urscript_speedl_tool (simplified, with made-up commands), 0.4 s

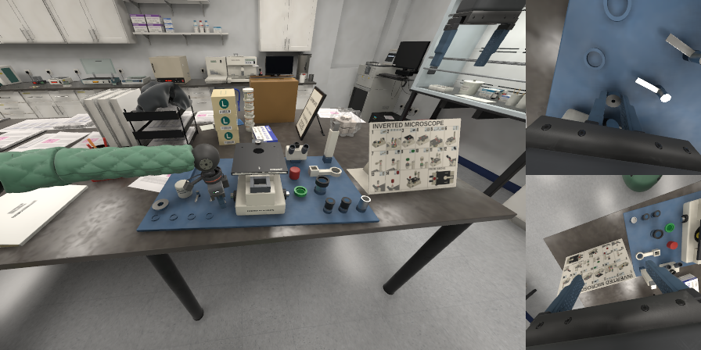R 510 36 542, 0 100 0, -100 0 -3, 110. L -158 495 483, 11 99 3, -30 0 95, 24. Base. Head -1 36. Camera 1413, 0 60 80, 100 0 0

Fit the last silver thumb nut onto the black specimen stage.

right: speedl(in_tool([0.000, 0.000, 0.000, 0.00, 0.00, 0.00]), a=5)
right: rq_move(0)
left: speedl(in_tool([-0.002, 0.000, -0.130, 0.00, 0.00, -0.02]), a=5)
left: rq_move(255)
set_base([0.000, 0.000, 0.000])
set_head([0.00, 0.00])
